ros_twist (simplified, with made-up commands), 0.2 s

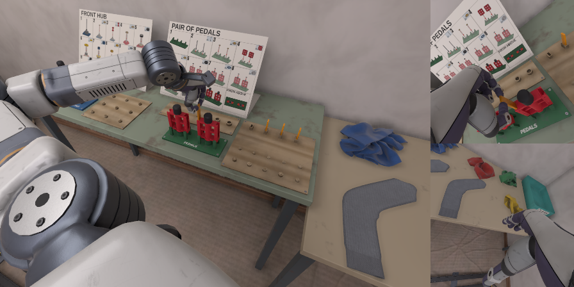R 425 -440 254, 0 0 -100, 100 0 0, 96, tips 15 -12 123, 21 106 124, 4 106 125, -13 107 122, -28 104 102. L 426 489 141, 5 1 -100, -91 -42 -5, 3, tips 18 -34 106, 18 -59 108, 7 -45 66, -10 -41 59, -22 -41 53. Base. Head 47 46. Camera 105 59 534, 47 51 -72, 74 -68 0

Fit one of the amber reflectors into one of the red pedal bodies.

right_twist: {linear: {x: 0.000, y: 0.000, z: 0.000}, angular: {x: 0.00, y: 0.00, z: 0.00}}
right_gripper: {position: 0.096}
right_thumb: {thumb_x: 0.000, thumb_y: 0.000, thumb_z: 0.000}
right_index: {index_x: 0.000, index_y: 0.000, index_z: 0.000}
right_middle: {middle_x: 0.000, middle_y: 0.000, middle_z: 0.000}
right_ring: {ring_x: 0.000, ring_y: 0.000, ring_z: 0.000}
right_little: {little_x: 0.000, little_y: 0.000, little_z: 0.000}
left_twist: {linear: {x: 0.000, y: 0.000, z: -0.015}, angular: {x: 0.00, y: 0.00, z: 0.00}}
left_gripper: {position: 0.000}
left_thumb: {thumb_x: 0.000, thumb_y: 0.000, thumb_z: 0.000}
left_index: {index_x: 0.000, index_y: 0.000, index_z: 0.000}
left_middle: {middle_x: 0.000, middle_y: 0.000, middle_z: 0.000}
left_ring: {ring_x: 0.000, ring_y: 0.000, ring_z: 0.000}
left_little: {little_x: 0.000, little_y: 0.000, little_z: 0.000}
cmd_vel: {linear: {x: 0.000, y: 0.000}, angular: {z: 0.00}}
head: {pan: 0.00, tilt: 0.00}
